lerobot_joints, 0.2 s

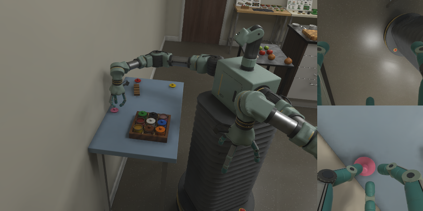R joints 81 50 -82 70 -132 105 76, 584 -422 57, 6 -3 -100, -1 100 -3, 30, tips 0 -23 147, 20 12 147, -20 12 146. L joints 128 72 -99 125 -114 133 -84, 330 353 265, 0 0 -100, 0 -100 0, 142, tips 0 82 147, 71 -41 147, -71 -41 147. Torso joints 331. Base. Camera 849 810 908, -34 -75 -57, -92 38 4
{"right_j1.pos": 81.3, "right_j2.pos": 50.3, "right_j3.pos": -81.7, "right_j4.pos": 70.0, "right_j5.pos": -131.7, "right_j6.pos": 105.2, "right_j7.pos": 75.7, "right_grip.pos": 21, "right_thumb_x.pos": 0.0, "right_thumb_y.pos": -23.4, "right_thumb_z.pos": 147.0, "right_index_x.pos": 19.8, "right_index_y.pos": 11.7, "right_index_z.pos": 146.6, "right_middle_x.pos": -20.2, "right_middle_y.pos": 11.6, "right_middle_z.pos": 146.4, "left_j1.pos": 128.0, "left_j2.pos": 72.4, "left_j3.pos": -99.1, "left_j4.pos": 125.3, "left_j5.pos": -113.7, "left_j6.pos": 133.1, "left_j7.pos": -83.6, "left_grip.pos": 100, "left_thumb_x.pos": 0.0, "left_thumb_y.pos": 82.0, "left_thumb_z.pos": 146.6, "left_index_x.pos": 71.1, "left_index_y.pos": -41.0, "left_index_z.pos": 146.5, "left_middle_x.pos": -71.1, "left_middle_y.pos": -41.0, "left_middle_z.pos": 146.5, "t1.pos": 331.0, "forward.pos": 0.0, "left.pos": 0.0, "turn_left.pos": 0.0}

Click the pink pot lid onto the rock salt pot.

{"right_j1.pos": 81.2, "right_j2.pos": 48.1, "right_j3.pos": -81.5, "right_j4.pos": 64.4, "right_j5.pos": -131.8, "right_j6.pos": 103.4, "right_j7.pos": 73.7, "right_grip.pos": 21, "right_thumb_x.pos": 0.0, "right_thumb_y.pos": -23.5, "right_thumb_z.pos": 147.0, "right_index_x.pos": 19.5, "right_index_y.pos": 11.2, "right_index_z.pos": 146.2, "right_middle_x.pos": -20.5, "right_middle_y.pos": 11.6, "right_middle_z.pos": 146.5, "left_j1.pos": 128.0, "left_j2.pos": 72.4, "left_j3.pos": -99.0, "left_j4.pos": 125.4, "left_j5.pos": -113.7, "left_j6.pos": 133.2, "left_j7.pos": -83.6, "left_grip.pos": 100, "left_thumb_x.pos": 0.0, "left_thumb_y.pos": 82.0, "left_thumb_z.pos": 146.6, "left_index_x.pos": 71.1, "left_index_y.pos": -41.0, "left_index_z.pos": 146.5, "left_middle_x.pos": -71.1, "left_middle_y.pos": -41.0, "left_middle_z.pos": 146.5, "t1.pos": 331.0, "forward.pos": -0.1, "left.pos": -0.2, "turn_left.pos": 0.0}
